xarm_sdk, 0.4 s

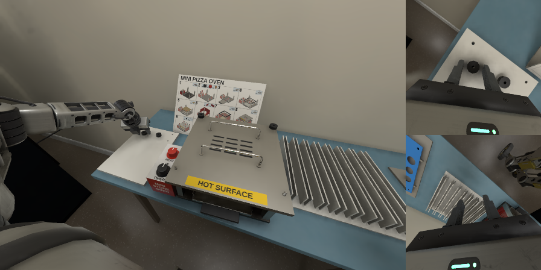R 311 -375 1132, 9 0 -100, -80 60 -7, 43. L 513 504 882, 39 18 -90, 42 -91 0, 43. Base. Head 20 42. Camera 118 29 1345, 70 26 -67, 35 -94 0
right.set_servo_cartesian([310.7, -374.6, 1131.8, -176.0, 3.1, -126.5])
right.set_gripper_position(334)
left.set_servo_cartesian([512.8, 503.6, 882.4, -179.9, -25.2, 24.9])
left.set_gripper_position(333)
base.move(0.0, 0.0, 0.0)
head.move(20.3, 42.0)

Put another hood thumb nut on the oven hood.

right.set_servo_cartesian([310.7, -374.5, 1131.8, -176.0, 3.1, -126.5])
left.set_servo_cartesian([512.7, 503.9, 882.4, -179.9, -25.3, 25.0])
left.set_gripper_position(0)
base.move(0.2, 0.1, 0.0)
head.move(20.2, 42.0)
